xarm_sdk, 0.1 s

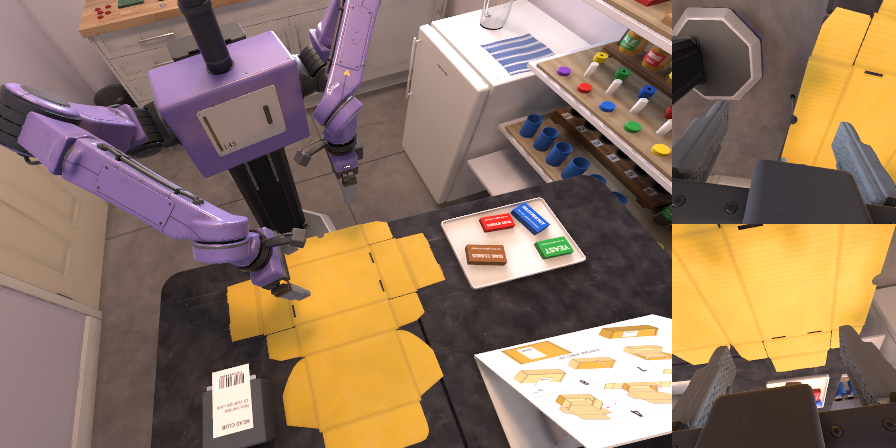R 547 -43 177, 6 37 -93, -99 16 1, 94. L 384 149 168, 0 0 -100, 99 -17 0, 94. Base. Camera 820 -40 760, -49 17 -85, 44 89 -7
right.set_servo_cartesian([547.4, -42.8, 176.6, 179.7, 22.0, -99.5])
right.set_gripper_position(850)
left.set_servo_cartesian([383.6, 149.3, 168.2, -179.9, 0.2, 80.5])
left.set_gripper_position(850)
base.move(0.0, 0.0, 0.0)

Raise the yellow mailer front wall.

right.set_servo_cartesian([545.2, -42.4, 177.7, 179.8, 22.0, -99.5])
left.set_servo_cartesian([381.3, 150.6, 169.1, -180.1, 0.2, 80.5])
base.move(16.2, -0.3, -2.5)
